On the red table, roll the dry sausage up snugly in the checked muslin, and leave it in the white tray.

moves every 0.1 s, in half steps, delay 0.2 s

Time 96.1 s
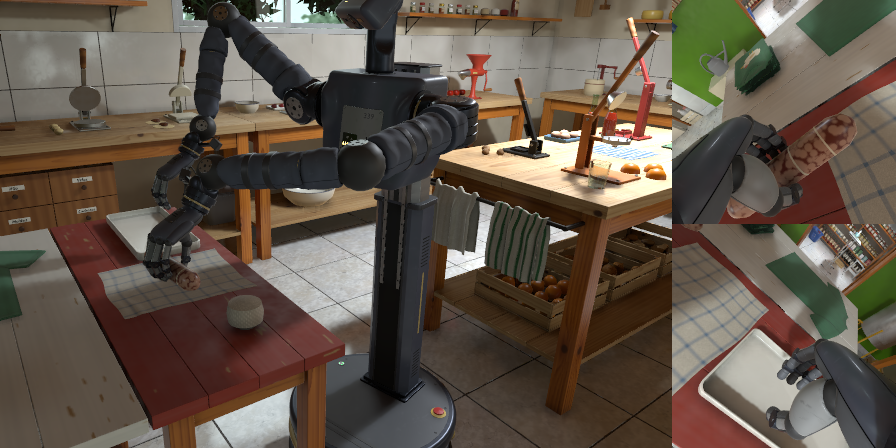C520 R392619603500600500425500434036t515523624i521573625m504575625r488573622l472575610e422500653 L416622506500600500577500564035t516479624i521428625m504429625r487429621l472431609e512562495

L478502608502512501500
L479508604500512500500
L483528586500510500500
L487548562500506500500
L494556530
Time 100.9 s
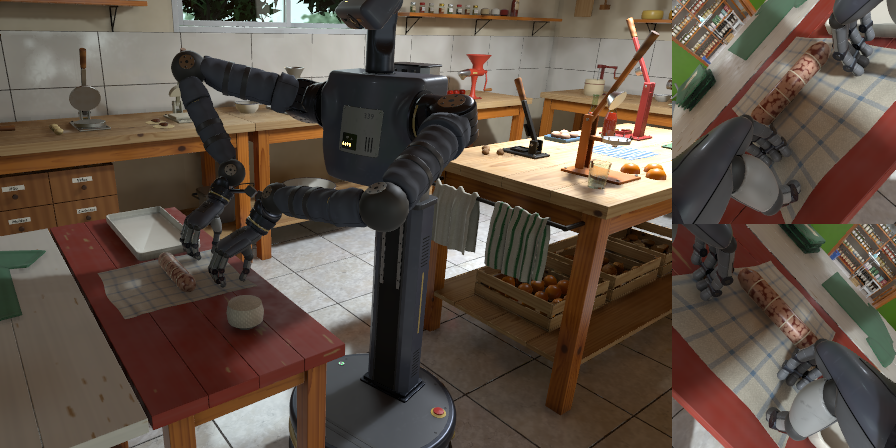C520 R417644575498600499434498425036t515521624i521573625m504572625r488573622l472575610e401532628 L442644538498600499595502531033t515477624i521429625m504428625r488427622l472425609e525582492

R497516501 L500516500t501503501
R497516501t502499501 L500518500
hold
Rt503498501 Lt502504501
Rt504498501
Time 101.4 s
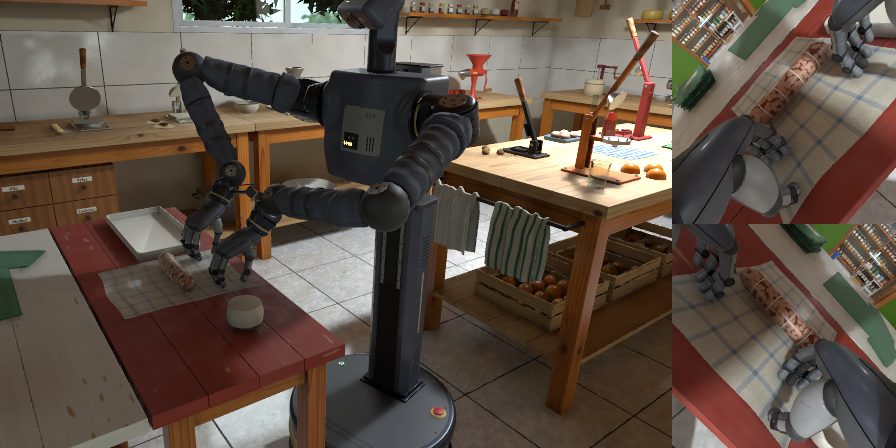C520 R418644575499600499434498425036t513522624i521573625m504572625r488573622l472575610e401532628 L442644539498600499595502531034t514477624i521428625m504428625r488427622l472425609e525582492

Rt503501501i500497500m500497500r500497500l500497500 L499516497t502501501i500503500m500502500r499503500l500503500
R494512499t503505500m500498500r500494500l500494500 L497514497t502495500i500504499r499506500l500506500
R492510499t503514498i500493499m500496499 L495510496t502486497i500508498m500503499
R491510496t504522495i500490498m500495499r500495500l500496500 L493508495t503479495i500511498m500505499r500504500l500504500
R490510493i500490498m500495499l500497500 L491508496t503480495i500509498r500503500l500503500
R493508495t502513496i500492498m500495499r500496500l500496500 L493506497t501488497i500507499m500504500r500503500l500503500
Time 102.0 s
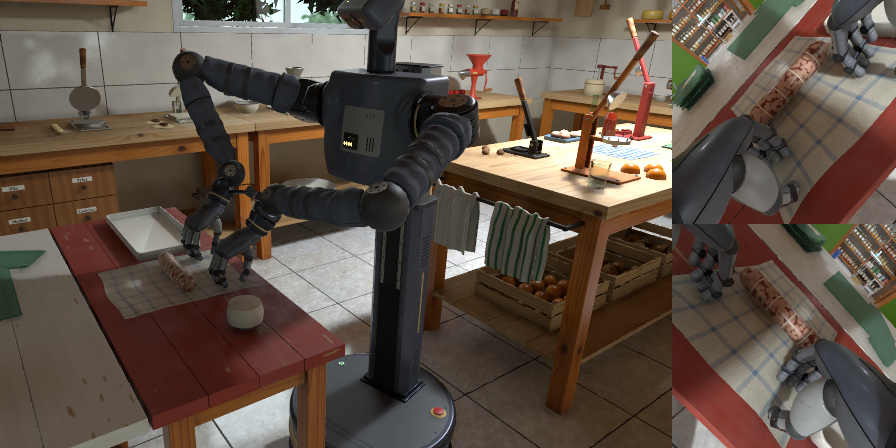C520 R418644575499600499434499425026t514528623i521568625m504569625r488568622l472570610e401532628 L442644539499600500595501531024t515471623i521433624m504430624r487432622l472430609e524582492

R496506498t500507498i500494499m500496500r500495500l500495500 L494504498t500494498i499505499m500504500r500504500l500504500
R496504498i500495499m500497500 L494504498t500496499i499504499m500503500r500504500l500504500
R496504498t500503500m500497500r500496500l500497500e500496489 L494504498t500496499i500505499m500503500r500504500l500504500
Rt500504499i499495499m500497500r500497500l500497500 Lm500502500r500503500l500503500
Rm500497500r500497500l500497500 Lt500496499m500502500r500503500l500503500
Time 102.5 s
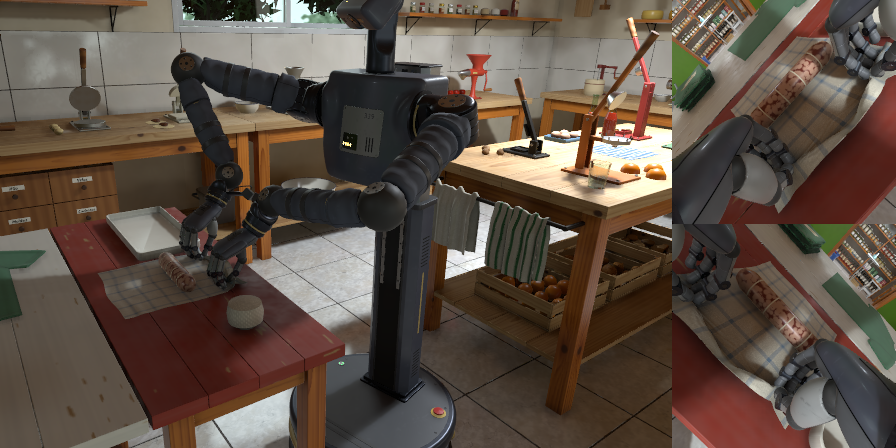C520 R416645573498600498434497425000t517545619i521558623m504561623r488562622l472564610e401533627 L440645538498600499595502531000t516454619i520443622m504438623r487437622l472435609e524582492

Rt500505498i500495499m500497500r500497500l500497500 Li500504499m500502500r500503500l500503500
Rt501506498i500494499m500497500 Lt501495498m500502500
Rr500498500l500498500 Li499505499m500502500r500502500l500502500
R497498501t501507498i500494499m500498500 L498496499t501495498m500502500
R496486498t501508497i500493498m500498499r500498500l501498500 L496484498t501495498i500505499r500502500l500502500
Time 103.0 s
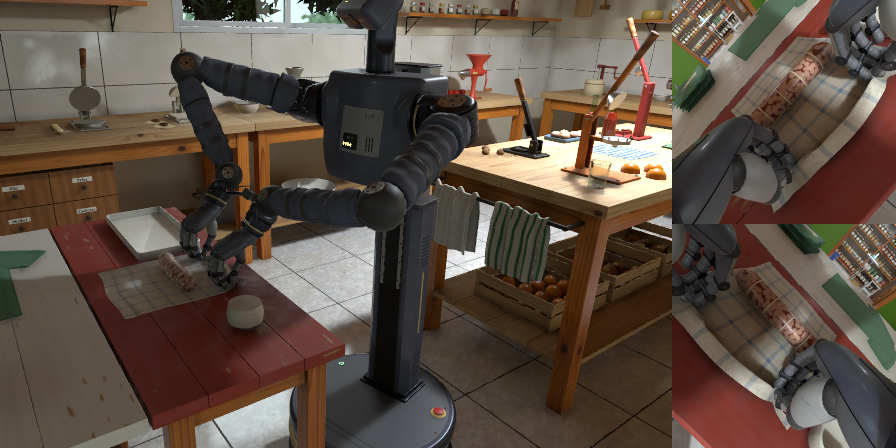C520 R416645573498600498434497425000t516545620i521557623m504558623r488558622l472560610e401532626 L439645538498600499595502532000t516453619i521444623m504441623r487442622l472440609e524582492

R492472494t501509497m500498499r500498500l501498500 L490470493t501494498i500506498m500502500
R485462489i499491497m500498500r500498500l500498500 L481462488
R473462482 L471462481t499510505i500498502m500499502r500504500l500504500
R476476485t501509497m500498500r500498500l500498500 L478478486t499508505i500499502m500501502r500506500l500505500
Ri499490497 L490494493t499506504i500501501r500505500
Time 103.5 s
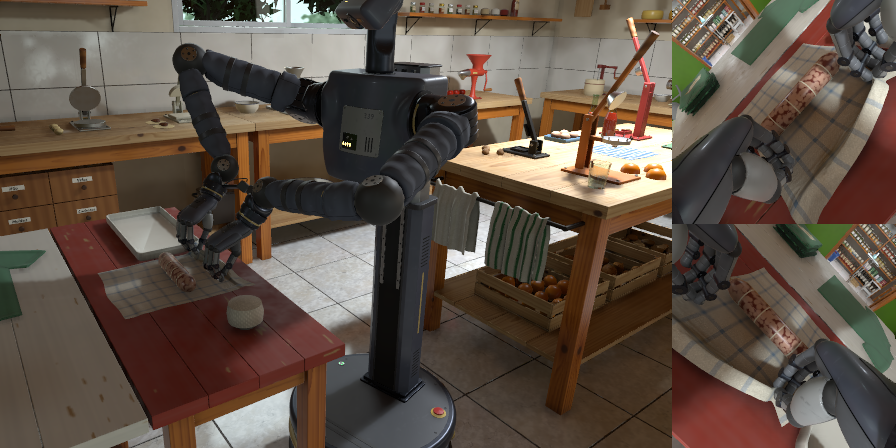C520 R413639571499600498434498425000t516545620i521558624m504555623r488555622l472557610e403527628 L436638536498600499595502531000t516453619i521444624m504444623r487444622l472442609e523579492

Rt501510496m500498499 Lt500500502i500504501m500504501
Rr500499500l500499500 Lt500497500i500505500m500504500
Ri500489496m500497499r500499500l500499500 Lt500496500i500505500m500505500
Lt501493498i500505498m500502499
L500500500t501485495i499508497m500503499
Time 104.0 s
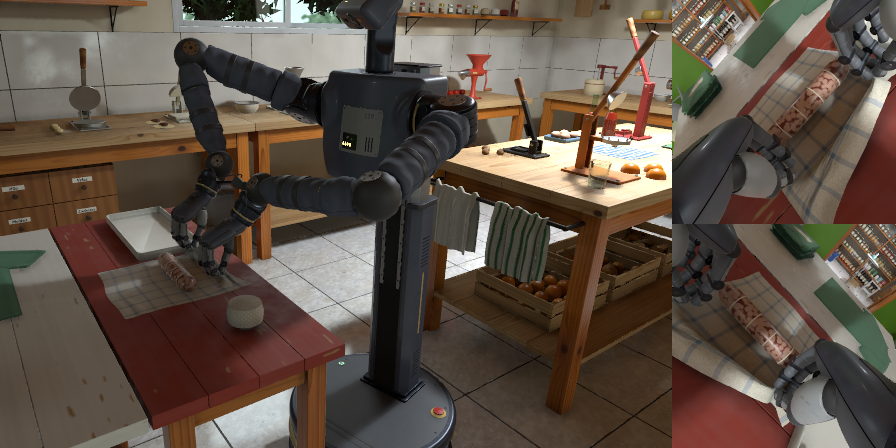C520 R411637570499600499434498425000t516545621i520558625m504554623r488553622l472555610e404523628 L434637534498600499595502531000t515459624i521446626m504447625r487449622l472447609e521576492

Rt501511495r500499500 Lt502478490i499512494m500505497
Rl500499500 Lt502486495i499508497m500503499
L504500502t502491496i499507497m500502499r500499500l500499500
L507500505500498500500t501499499i500503499m501500500r500498500
Ri499489496 L508502506500496500500t500511500i500494500m500492500r500492500l500494500
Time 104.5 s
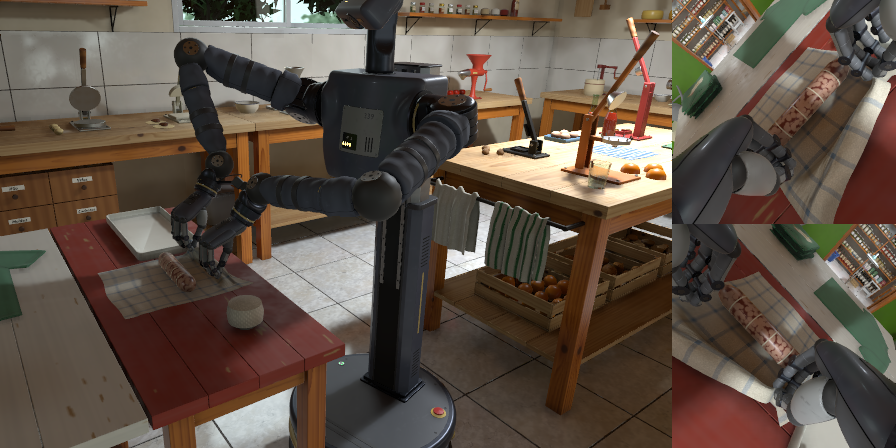C520 R411637570499600498434498425000t516545621i521557625m504554623r488552622l472554610e404523628 L434637534498600499595502532000t514454623i521447626m504449625r487449622l472447609e521576492

L509502508500496500500t500508501i501496501m500496501r500497500l500496500
L513502510500494500500t500513501i500490501m500490501r501492500l499492500
L515504511500494500500t500504501i500497500m500498500r500497500l500496500
L515504511500494500500t500509500i500492499m500491499r500491500l500492500
L515504511500494500500t500501500i500499499m500499500r500498500l501498500
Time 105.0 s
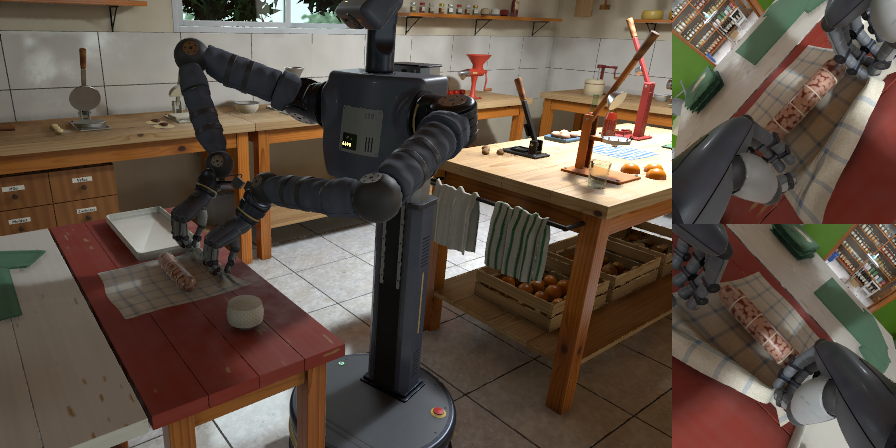C520 R411637570499600499434498425000t516545621i521557625m504554623r488552622l472554610e404523628 L437637536498600499594502535010t514466624i522440626m504441626r488442622l472440609e521577492

L513508510500494500500t501508500i500492500m500491500r500491500l500491500
L511512509t501501500i500499500m500498500r500498500l500498500
L508512506t501508500i500492500m500492500r500491500l500491500
L504514502t500501500i500499500m500499500r500499500l500499500
L502514501t500506500i500494500m500494500r500494500l500494500
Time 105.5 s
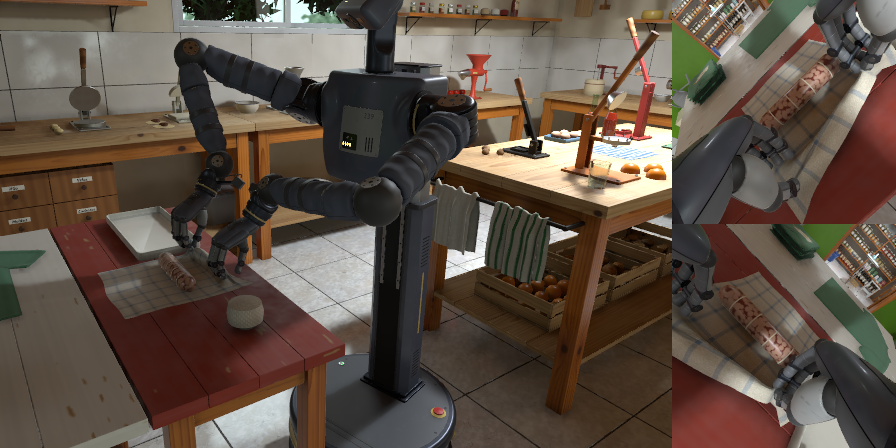C520 R411637570499600499434498425000t516545621i521557625m504554623r488552622l472554610e404523628 L440639539498600499592502539023t515472624i521434626m504434625r487434622l472432609e522580493

L500510500t500504500
L500510500
L500514500
L500514500
L500514500
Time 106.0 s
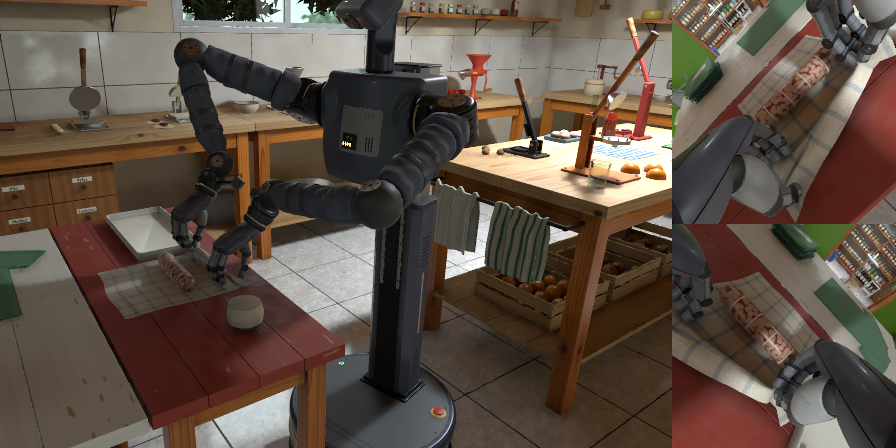C520 R411637570499600498434498425000t516545621i521557625m504554623r488552622l472554610e404523628 L441643539498600499592502539036t515478624i522428626m504428625r487428622l472426609e522581493

L500512500
L503512499
hold
hold
L501512498
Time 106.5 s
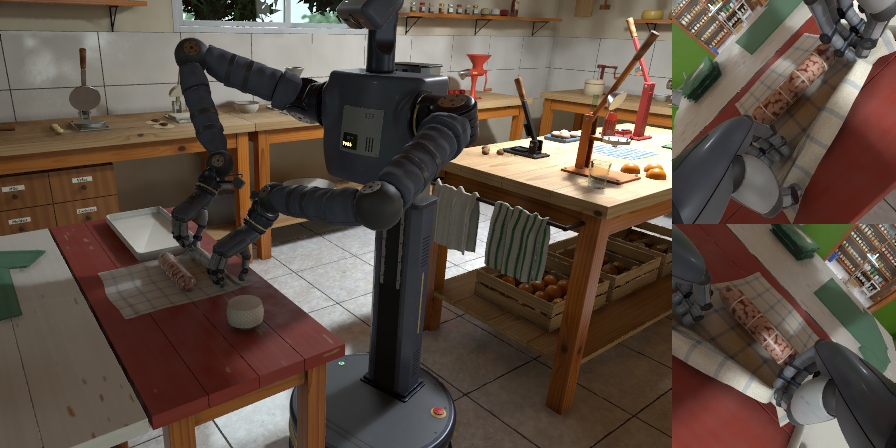C520 R411637570498600498434498425000t516545621i521557625m504554623r488552622l472554610e404523628 L440644539498600500592502539036t514478624i522428626m504427625r487427622l472425609e522582494

Lt501501501
Lt501499501i499502500m500501500r500502500l500501500
L501512498t501495500i499503500r500506500l500506500
L497510497t502487497i499507498m500504499
L495510496t502478494i500511497m500506498l500505500
L493510495t502479494i500510497r500502500
L494506498i500507499m500504500r500502500l500502500
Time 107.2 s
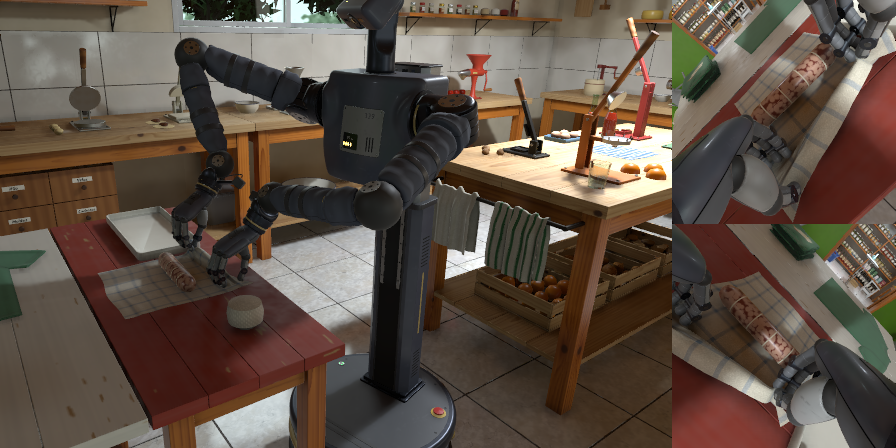C520 R411637570499600498434498425000t516545621i521557625m504554623r488552622l472554610e404523628 L440644539499600500592501539020t516468622i520434624m504431624r487433622l472431609e522582494

L496504498t501494499i500505500m500503501r500503500l500503500
L496504498i500504500m500503501r500504500l500504500
L494504498t500497500i500504499m500503500r500504500l500504500
Lt500496499i500505499m500503500r500504500l500504500
Lt500495499r500503500l500503500
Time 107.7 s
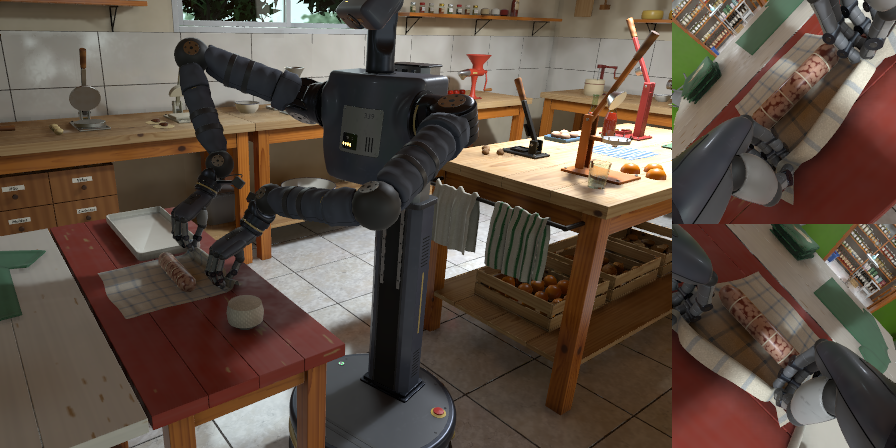C520 R411637570499600498434498425000t516545621i521557625m504554623r488552622l472554610e404523628 L438645538498600499592502539001t517456619i521442623m504438623r487437622l472435609e521582494

Li500505499m500502500r500503500l500503500
Lt500494498i500506499m500502500
Lt500493498m500502500r500502500l500502500
L499496497i500507498m500502500r500502500l500502500
L497484497501504498500t501492498i499507498m500503500r500502500l500502500
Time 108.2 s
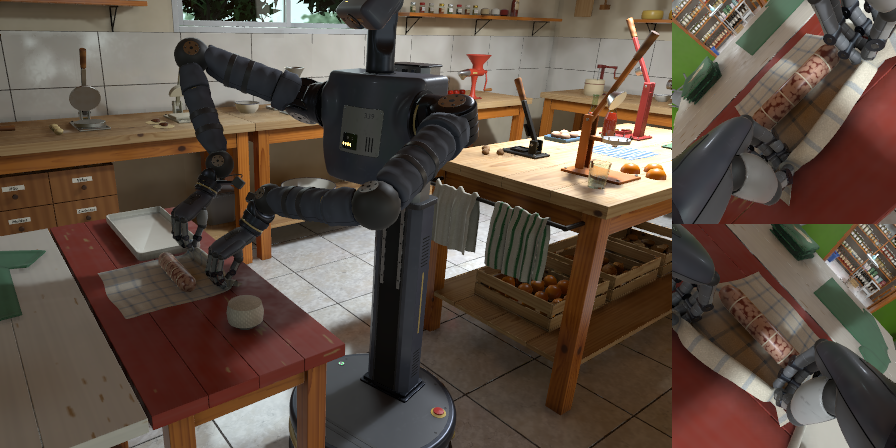C520 R411637570499600498434498425000t516545621i521557625m504554623r488552622l472554610e404523628 L438645538498600499592502539000t517455620i521442624m504441623r487441622l473439609e521582494

L491470492500508500500t501492497i499508497r500502500l500502500
R500498500 L484462487500508500500t501492497i499509497m500503500r500502500l500502500
R490492493 L472462479500508500500t501491496i500510497r500502500l500502500
R473484482 L460464472500506500500m500502499r500502500l500502500
R457478473 L451470466500504500500i500511497m500502499
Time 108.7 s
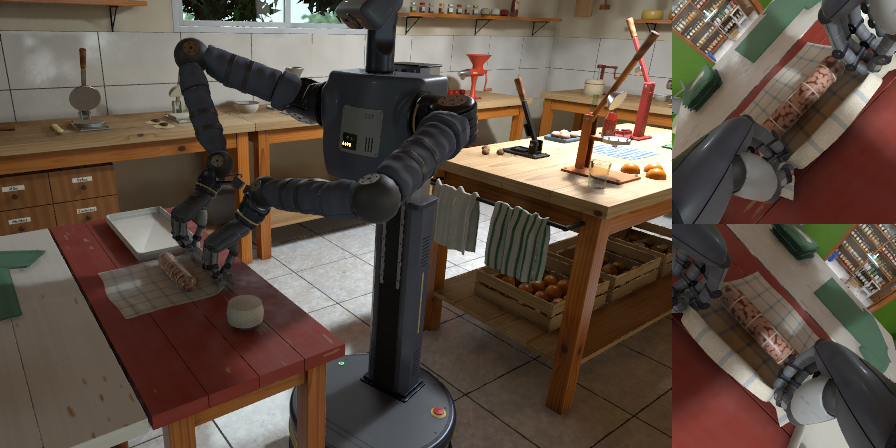C520 R411637570499600499434498425000t516545621i521557625m504554623r488552622l472554610e404523628 L435638536498600500594502535000t516454620i521442624m504444624r487444622l473442609e521578493

R449478467e508482497 L449474463t501490496r500502500l500502500
R447484466e504492495 L450484463500502500500
R447492466e501496483 L449492467m500502499
R453500469e500500476 L455500472i498511496m500503499
R461508474e497506477 L463508475t502489496
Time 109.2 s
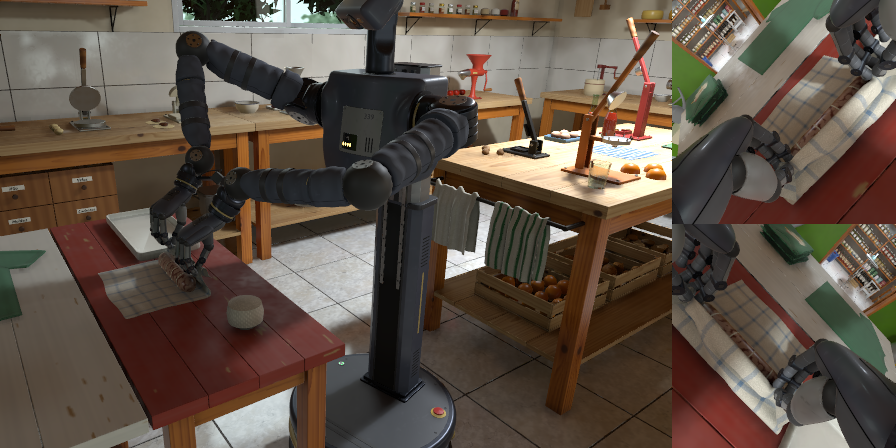C520 R398632562499600499434498425000t516545621i521557625m504554623r488552622l472554610e406519627 L422632527499600500595501531000t516454621i522443625m504445623r487447622l473445609e517572494

R471514481e495512481 L472514479
R476514485 L476514485t502489496r500501500l500501500
R484510491 L486512492i499512495
L495506496499500502500t502489495i499513495m501504499
hold
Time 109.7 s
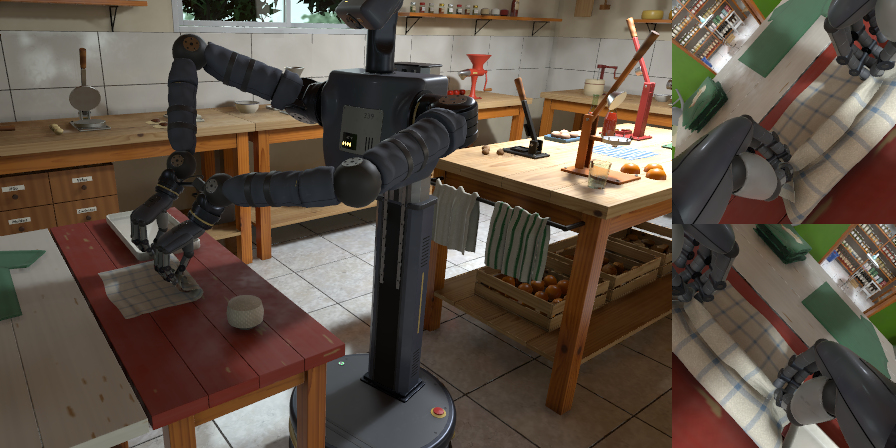C520 R389635556499600499434498425000t516545621i521557625m504554623r488552622l472554610e405521621 L414634521499600500595501532000t515454621i521442626m504445624r487447622l473446609e512572498

R503500499
Lr500501500
hold
hold
R498500499t501510496i499490496 L498500499t502490496i500512496
R496500498t500502499i499495498m500501500r500504500l500504500 L496498498t501499500i500507498m500500499r500496500l500497500
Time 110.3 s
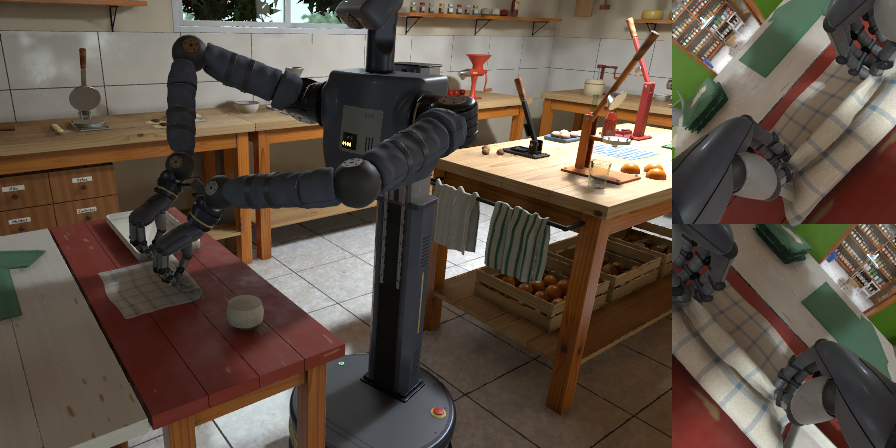C520 R389635556499600499434498425000t516545621i521557625m504554623r488552622l472554610e405521620 L413635521498600499595502531000t515454621i521442626m504445624r487449622l473446609e512572498

R494500498t499492503i500501500m500505502r500508500l500508500 L494498498t500509502i500500499m500496500r500492500l500494500
R495500496t499487503i500504500m500508502l500510500 L495500496t500513503i500497500m500494501r500492499
R495500496t500483503i500508500m500510501r500509500l500506500 L495500496t500517503i500492500m500491501r500492499l500491500
R495498496t500491501i500505500m500504500r500505500l500504500 L495500496t500510502i500494501m500495501r500494500
R496498498t500492500i500507500m500506500r500508500l500507500 L494500498t500509500i500493500m500494500r500492501l500492500
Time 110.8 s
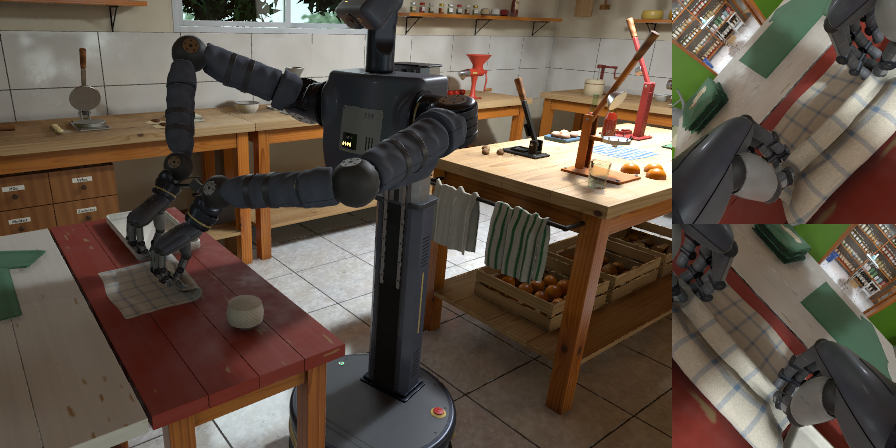C520 R388635555499600499434498425004t515539623i521558625m504558625r488558622l472560610e405521620 L412635520498600499595502531003t515460623i521442625m504442624r487442622l473441609e511572499

R496498498t500497500i500504500r500505500 L497496497t500503500i500497500m500497500r500495501
R496488500t500496500i500505500m500505500r500505500l500506500e502494510 L500482496t500504500i500496500m500495500r500494500l500494500
R497474503t500496500m500504500r500504500l500504500e505486519 L503466493t500503500i500497500
R502466505i500503500e507480525 L513460490t500503500i500497500m500497500r500496500l500496500
R509464504e508480523 L524458484r500498500
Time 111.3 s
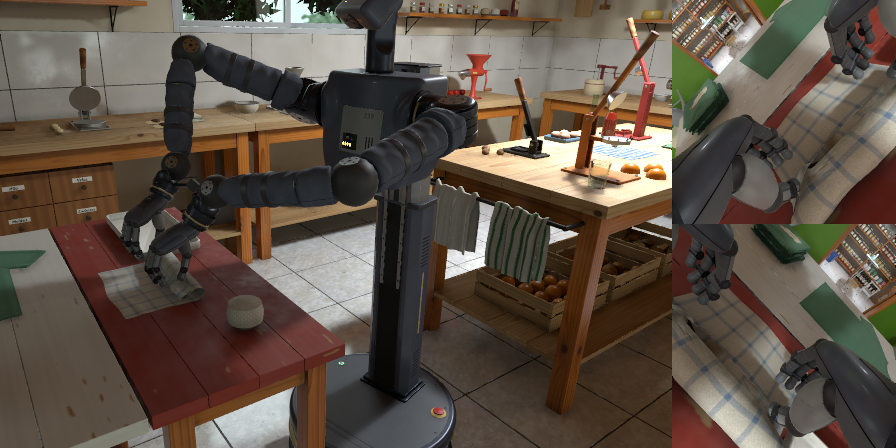C520 R387634555499600499434498425025t515527624i521567625m504567625r488567622l472569610e405521620 L411633519498600499595502531025t515473624i521433626m504433625r487433622l473431609e511571499

R522474499497506503500 L542464472
R538486492495510507500 L560470463501500498500e554488451
R556496487493514510500 L574474455
R569500482491518511500 L580474452
R575502482489518510500 L582472450501500498500
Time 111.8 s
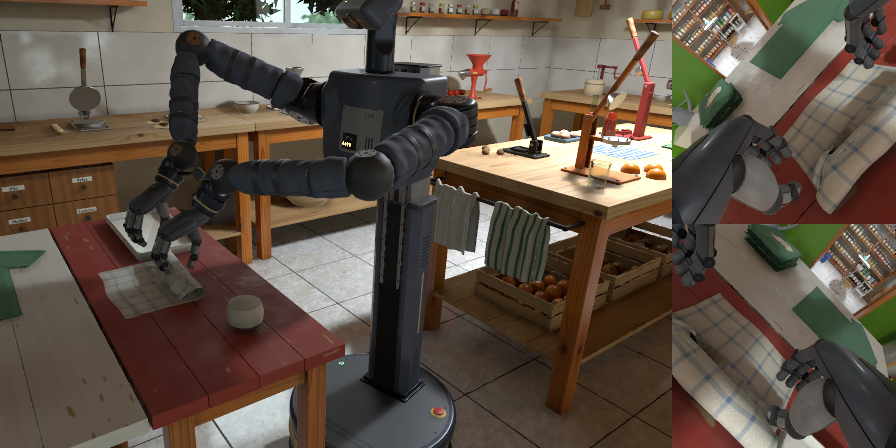C520 R391627555496600496431495428031t515524624i521570625m504570625r488570622l472572610e406518626 L420623513498600499595502531030t515476624i521430626m504430625r487430622l473427609e519567490

R577502483488518512500e492528442 L582472450
R568502484491516511500 L576474454
R559502484493514510500 L570478458501500498500
R547502487495510507500e509516439 L556482465
R534502493496508505500e512502446 L539486475
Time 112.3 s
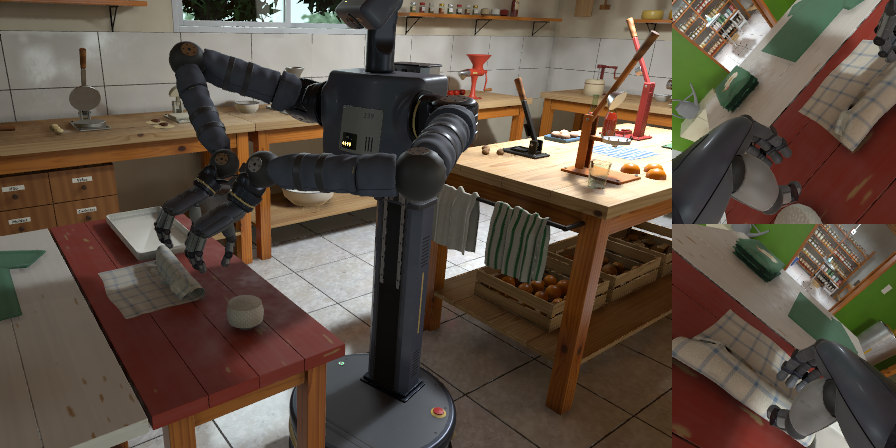C520 R411627550483598488421480442031t515524624i521570625m504570625r488570622l472572610e404527611 L443616500499600500595501532030t515476624i521430626m504430625r487429622l473427609e544561476

R516500498e510496467 L520492489
L505498498501500498500
L499500502
hold
Ri500500501
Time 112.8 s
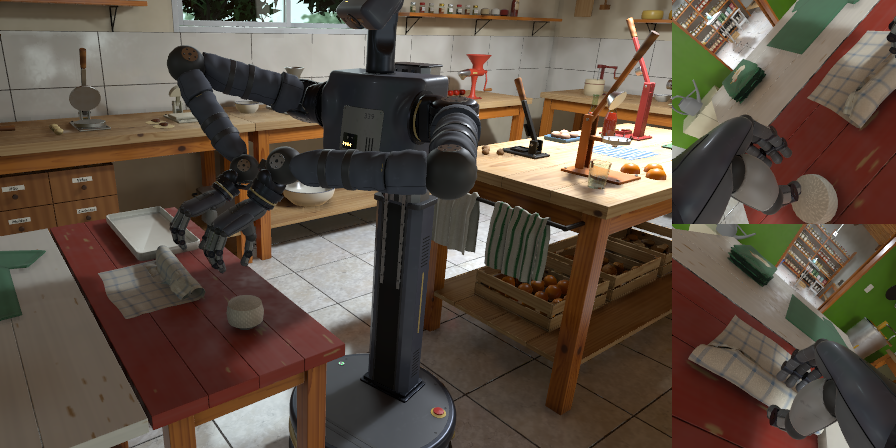C520 R417627548480597487419476446031t515524624i521570625m504570625r488570622l472572610e406527604 L451613495499600500595501532030t515476624i521430626m504430625r487429622l473427609e550560475

Rt515504501i501512501m500505502r500501500
Rt540525493i502533498m500523504r499512502l499505499
Rt551545477i504556485m500557496r497535500l496515498
R500500500t537560461i504558474m500572480r496561486l490537488
Rt503561455i503535480m500553479r496559476l490541481
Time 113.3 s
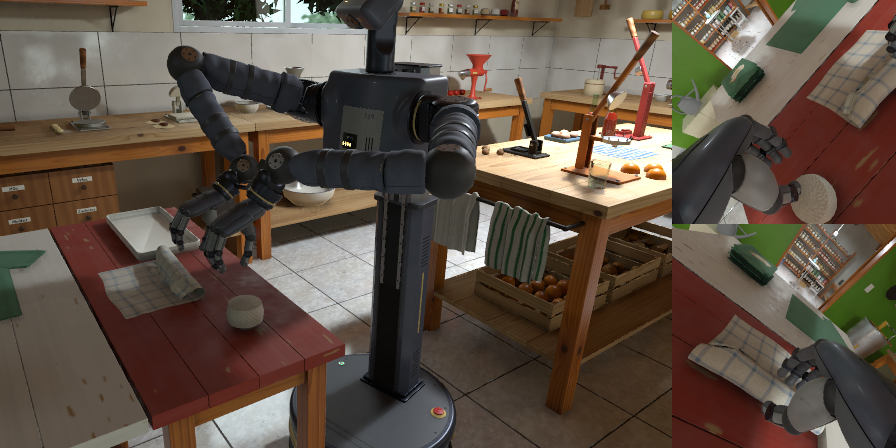C520 R417627548480597487419476446036t531529625i522583626m504577628r488573622l472573609e406527604 L451613495500600500595500532030t515476624i521430626m504430625r487429622l473427609e550559475

Ri501515488r498534481
Rt487519486i501507493m500509492r499512490l498514489
Rt492505498i501506493m501507492r499507493l499508492
hold
R497500501l499503496
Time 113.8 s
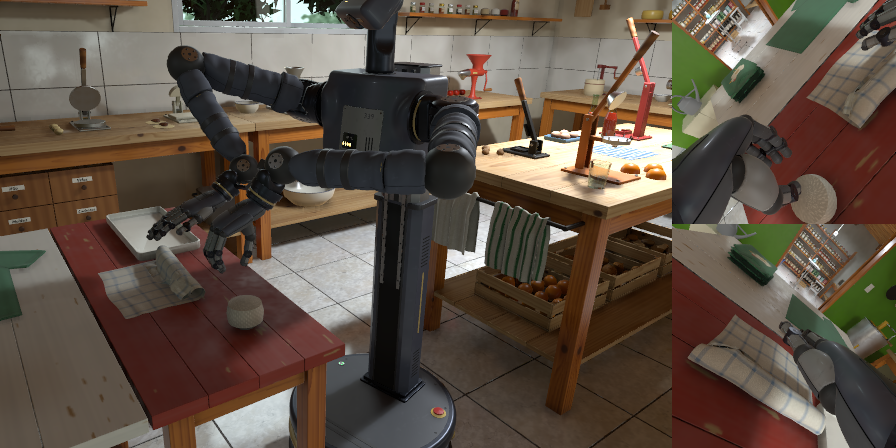C520 R417627548480597487419476446026t558603575i526639602m504648608r483639603l461618591e406527604 L451613496500600500595500532030t515476624i521430626m504430625r487429622l473427609e550559475

R491498505
R482498512504498502500t501500500
R472498520506496502500e493494536
R463496525507496503500e488494554
R459496535508494501500t497501500e490494563
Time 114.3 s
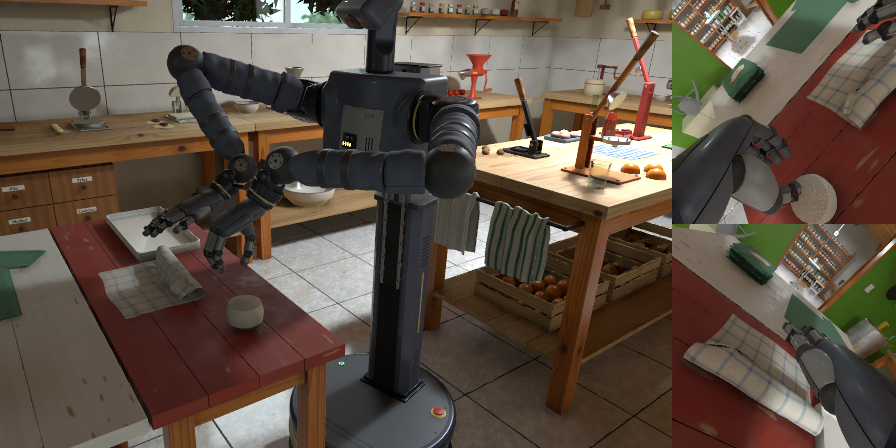C520 R415627549480597488419477446029t556604575i527643597m505653602r482645598l460623585e406527606 L451613495500600500595500532030t515476624i521430626m504430625r487429622l473427609e550559475

R455496539508492501500e493492573
R454498546511490500500e495498583
R454502552511488500500t501500500e497504592
R458504556509486499500e501510603
R467508557509484499500e506518603
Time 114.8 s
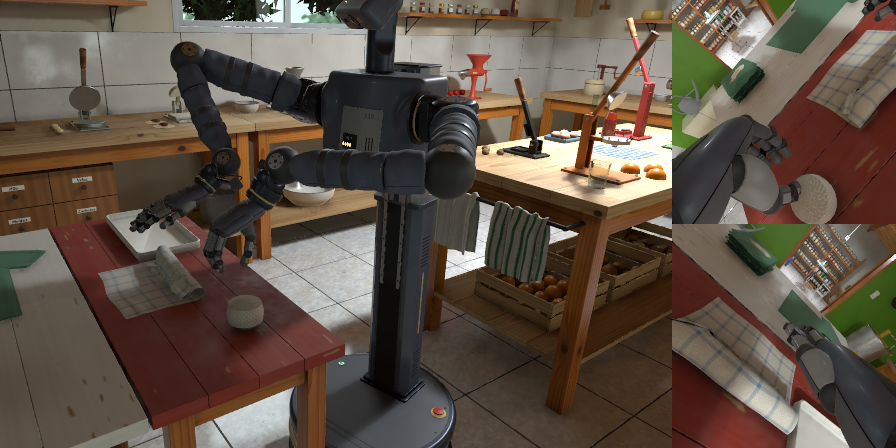C520 R404626559479598494424480439029t554604574i527643597m505653602r482645598l460623585e403525623 L451613496500600500595500532030t515476624i521430626m504430625r487429622l473427609e550560475

R476514557508480497500t501500500e512528608
R485518555503478497500e519540608
R491518551500482500500e524552606
R491516546496490505500t497501500e530562602
R488514543492502508500t496501500e536576594
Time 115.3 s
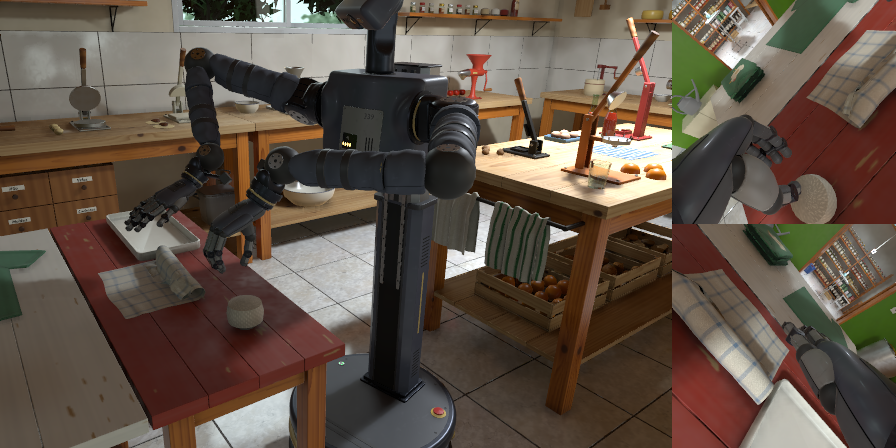C520 R395629574481598498435486425030t557603574i527643597m505653602r482645598l460623585e405531652 L451613496500600500595500532030t515476624i521430626m504430625r487429622l473427609e550560475

R489512535489512510500t497501500e539584582
R495510526488518512500t501500500e539590567
R503512514487520510500e541598550
R511512500485520509500e539602536
R520512485486516507500t501500500e537606520
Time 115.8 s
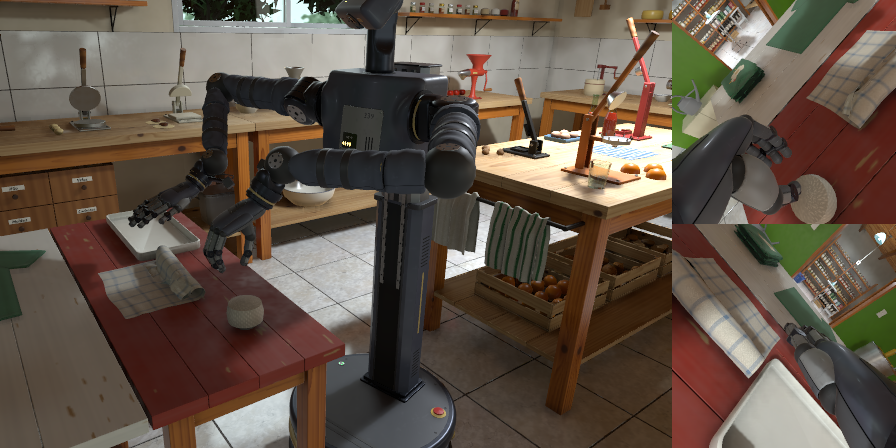C520 R393633584474596491434475429029t554604574i527643597m505653602r482645597l460623585e414552675 L451613496500600500595500532030t515476624i521430626m504430625r487429622l473427609e550559475

R526508474485514504500e536602507
R532506466486510503500e533596495
R533502460486508503500e529588484
R534498456486508503500t498501500e526582476
R532492455487506501500e521570472
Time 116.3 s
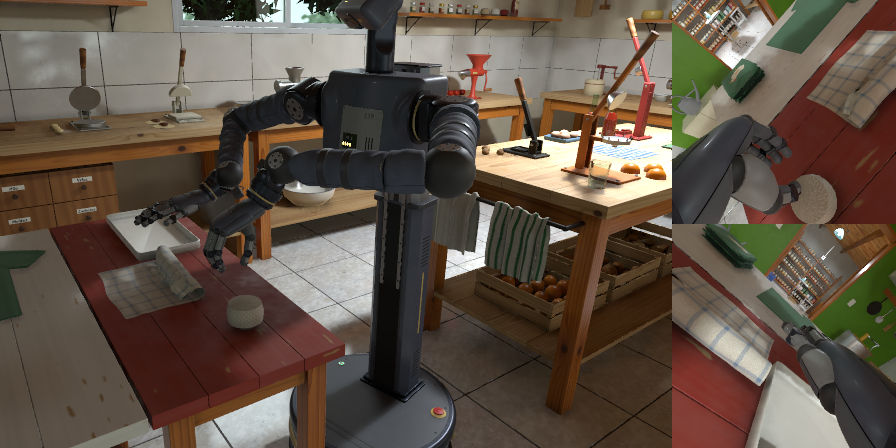C520 R398635579467593482426463443030t557603574i527643597m505653602r482645597l460623585e424579680 L451613496500600500595500532030t515476624i521430626m504430625r487429622l473427609e550559475

R531490459488504502500e518558473
R527490464491502501500t500499500e514548473
R522492470493500501500t501499500e512538477
R517494477494500499500t501500500e508526482
R511494485
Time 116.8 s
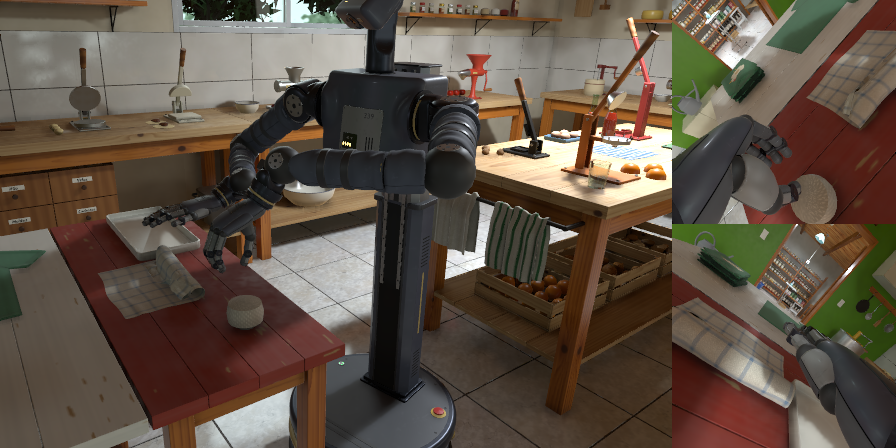C520 R406633567465590474424456451029t555604574i527643597m505653602r482645597l460623585e430597673 L451613496500600500595500532030t515476624i521430626m504430625r487429622l473427609e550559475

hold
Rt499500500
R500500500499500502500
hold
hold
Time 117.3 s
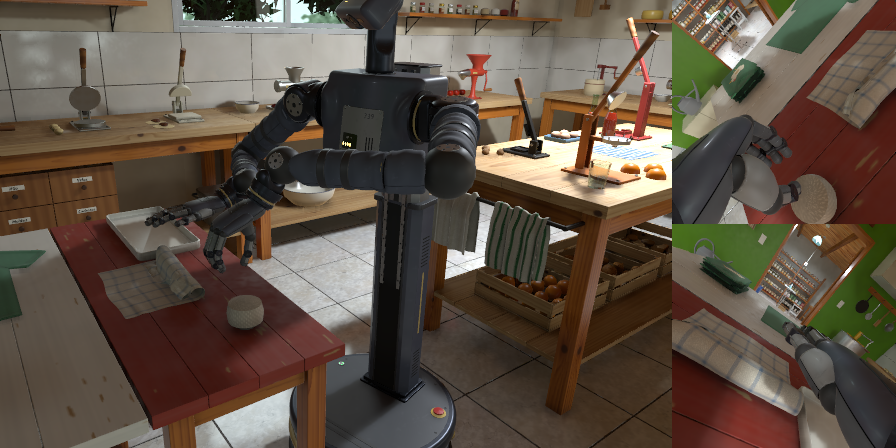C520 R409632564465589471424455453029t556604574i527643597m505653602r482645597l460623585e431601670 L451613496500600500595500532030t515476624i521430626m504430625r487429622l473427609e550559475

R505508493
R513522480
R527538464
R537554450
R537558449
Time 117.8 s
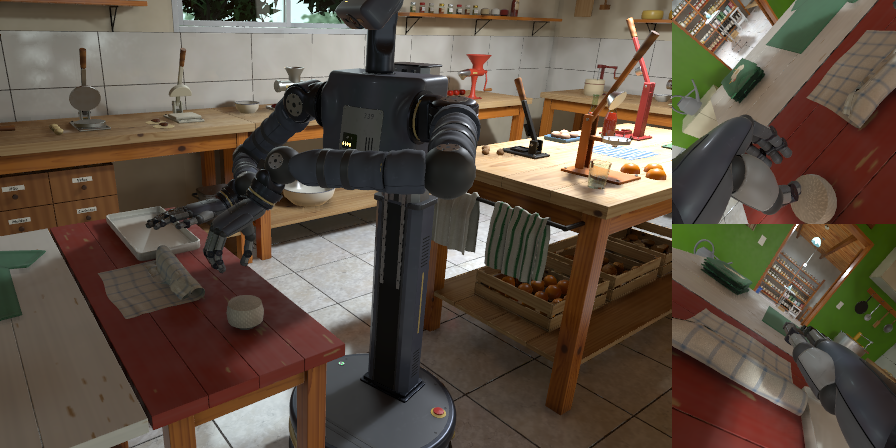C520 R410634562464589471424454453029t555604574i527643597m505653602r482645597l460623585e433604668 L451613496500600500595500532030t515476624i521430626m504430625r487429622l473427609e550559475

R533552453e531546454
R525544467498500499500e521530467
R513538484e516516483
R499530491
R485522489
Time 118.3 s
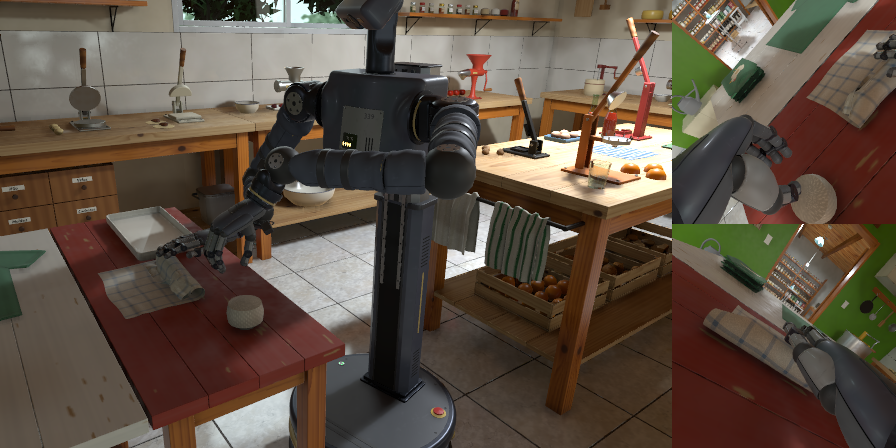C520 R419648550464589471424454453030t555604574i527643597m505653602r482645597l460623585e442618656 L451613495500600500595500532030t515476624i521430626m504430625r487429622l473427609e550560475

R467514479
R449510467l500499501
R435506459l500497504
R429502457l500496505
R429504457t502499502l500498503e469492456
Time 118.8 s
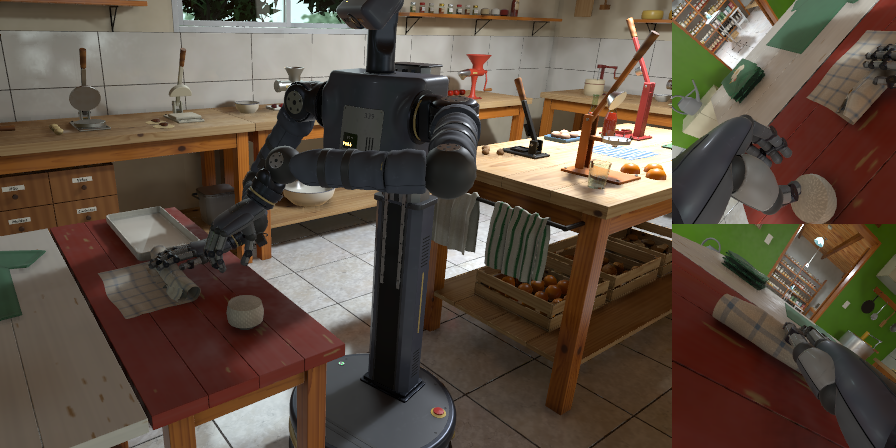C520 R413653545464588471425454453029t555604574i527643597m505653602r482645597l460625582e441619652 L451613496500600500595500532030t515476624i521430626m504430625r487429622l473427609e550559475

R429504457t500499502l500500501e468492453
R429506457t499499503l500501499e472492453
R429508457t499499503e476494450
R428508456t500498503e476492449
R429508457t501498503l500499501e479490447
